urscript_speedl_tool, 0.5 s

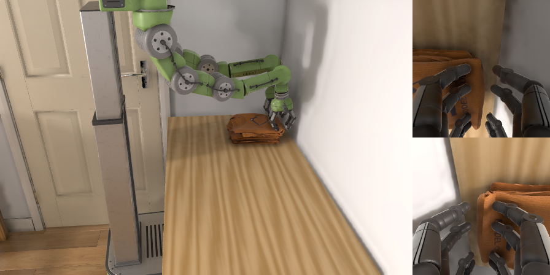R 351 696 1446, 13 99 10, -99 14 -5, 33, tips 19 -24 147, 18 25 147, -18 24 146, -18 -24 147. L 347 695 1568, 15 99 -8, 99 -14 6, 32, tips 18 24 147, 18 -24 146, -18 -24 146, -18 24 147. Base. Camera 1554, 0 46 89, 100 0 0

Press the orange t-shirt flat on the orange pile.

speedl(in_tool([-0.002, -0.026, -0.024, 0.20, 0.01, -0.02]), a=5) # right
rq_move(190) # right
set_thumb([0.000, 0.000, 0.000]) # right
set_index([0.000, 0.000, 0.000]) # right
set_middle([0.000, 0.000, 0.000]) # right
set_ring([0.000, 0.000, 0.000]) # right
speedl(in_tool([-0.002, 0.025, -0.024, -0.20, 0.00, 0.02]), a=5) # left
rq_move(190) # left
set_thumb([0.000, 0.000, 0.000]) # left
set_index([0.000, 0.000, 0.000]) # left
set_middle([0.000, 0.000, 0.000]) # left
set_ring([0.000, 0.000, 0.000]) # left
set_base([0.000, 0.000, 0.000])
